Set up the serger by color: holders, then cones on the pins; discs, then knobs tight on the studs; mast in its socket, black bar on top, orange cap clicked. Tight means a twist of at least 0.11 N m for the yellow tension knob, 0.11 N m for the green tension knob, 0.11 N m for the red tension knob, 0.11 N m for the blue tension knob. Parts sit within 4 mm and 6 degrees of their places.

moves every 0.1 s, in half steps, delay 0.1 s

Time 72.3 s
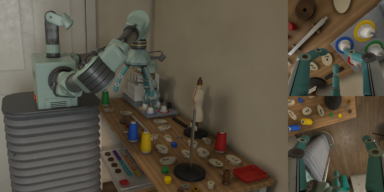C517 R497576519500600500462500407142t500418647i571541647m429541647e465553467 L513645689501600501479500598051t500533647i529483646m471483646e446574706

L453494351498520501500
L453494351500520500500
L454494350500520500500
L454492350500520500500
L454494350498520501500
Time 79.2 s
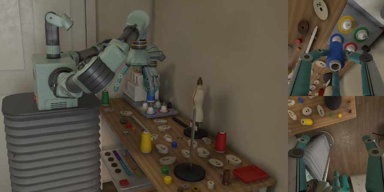C517 R497576519500600500462500407142t500418647i571541647m429541647e465553467 L517629703500600500513500599040t500527646i525485646m477486646e446565704

hold
hold
hold
L499510503
L500522504
L500540504
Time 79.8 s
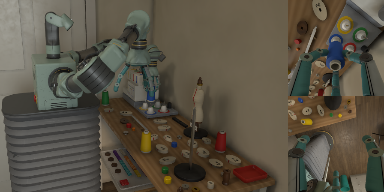C517 R497576519500600500462500407142t500418647i571541647m429541647e465553467 L518630704500600500513500599040t500527646i525485646m477486646e447566703

L499552503
L498560501
L497562502
L497562502
L496558500
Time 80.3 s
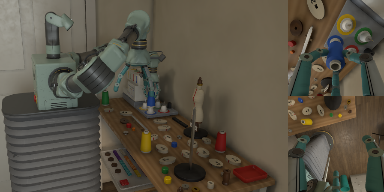C517 R497576519500600500462500407142t500418647i571541647m429541647e465553467 L518642704500600500513500599040t500527646i525485646m477486646e448573704

L496546500
L496534500
L497518499i481512491m516511492
hold
hold
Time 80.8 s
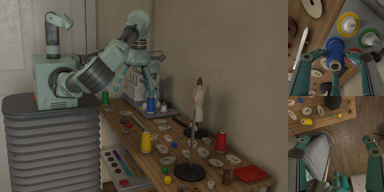C517 R497576519500600500462500407142t500418647i571541647m429541647e465553467 L518649704500600500513500599040t500527646i525485646m477486646e448577704

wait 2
L497498502t500489496i486510494m513508495
Lt500496499i495503499m504503499
Lt500501500i501500500m499500500
Lt500502500i502499500m498499500
Lt500503500i503499500m498499500
Lt500504500i503498500m497498500
Lt500508500i507497500m493496500
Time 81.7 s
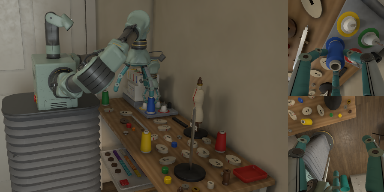C517 R497576519500600500462500407142t500418647i571541647m429541647e465553467 L518649704500600500513500599047t500531647i528483646m474484646e448577704

Li505498500m494497500
Li503499500
Lt500502500
L497492499
L497470499m499500500
L496442500500504500500
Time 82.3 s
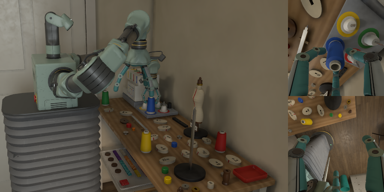C517 R497576519500600500462500407142t500418647i571541647m429541647e465553467 L518649704500600500513500599059t500538647i533481646m468481646e448577704

L483418506500518500500
L463412513500534500500
L428432524500546500500
L396460537500552500500
L372488547500554500500
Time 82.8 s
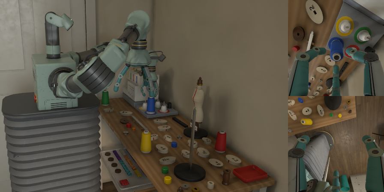C517 R497577519500600500462500407142t500418647i571541647m429541647e465553467 L513635706500600500529500596060t500538647i533481646m467481646e440567711

L362504550498556501500
L359510552498558501500
L361512556498560501500
L364512561500562500500
L368510568500562500500
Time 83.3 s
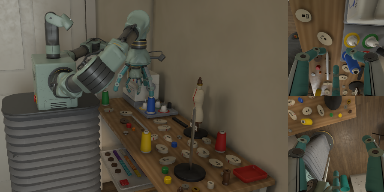C517 R497576519500600500462500407142t500418647i571541647m429541647e465553467 L487636716500600500563500578060t500538647i533481646m467481646e415566726

L370510575500562500500
L377506583498562501500
L381506590498562501500
L387504596498562501500
L393502602500562500500
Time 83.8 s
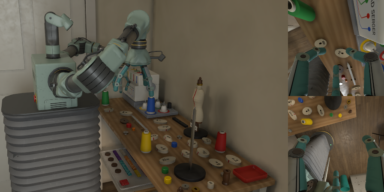C517 R497576519500600500462500407142t500418647i571541647m429541647e465553467 L463638731500600500589500546060t500538647i533481646m467481646e391568732

L396502607500560500500
L400504609500558500500
L402510605500556500500
L419524586500556500500
L439530565502554499500
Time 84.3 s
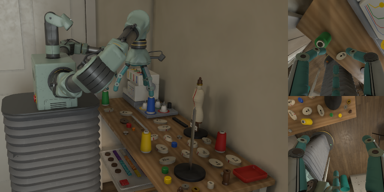C517 R497576519500600500462500407142t500418647i571541647m429541647e465553467 L443640751500600499600500509060t500538647i533481646m467481646e374572733

L464528538503542501500
hold
hold
L497498499
hold
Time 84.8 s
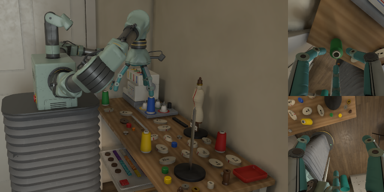C517 R497576519500600500462500407142t500418647i571541647m429541647e465553467 L437644758500600500599500487060t500538647i533481646m467481646e372574733

hold
hold
hold
L500496496
hold
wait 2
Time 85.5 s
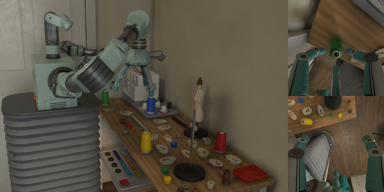C517 R497576519500600500462500407142t500418647i571541647m429541647e465553467 L437644758500600500599500487060t500538647i533481646m467481646e372574733

hold
L499514498
L500534496
L500552496
L500558496
L499552498
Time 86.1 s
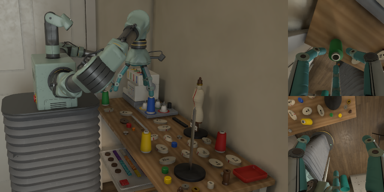C517 R497576519500600500462500407142t500418647i571541647m429541647e465553467 L438650757500600500599500487060t500538647i533481646m467481646e373576733

L499542498
L497526499
hold
hold
hold
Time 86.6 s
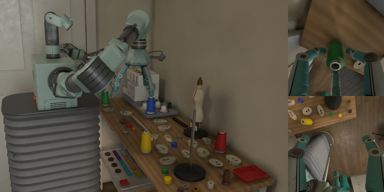C517 R497576519500600500462500407142t500418647i571541647m429541647e465553467 L438656757500600500599500487060t500538647i533481646m467481646e374578734

L499498498
hold
Lt500496500i496502500m503502500
Lt500495500m504502500
Lt500495500i496502500m504502500
Lt500495500i496502500m504502500
Lt500495500i496502500m504502500
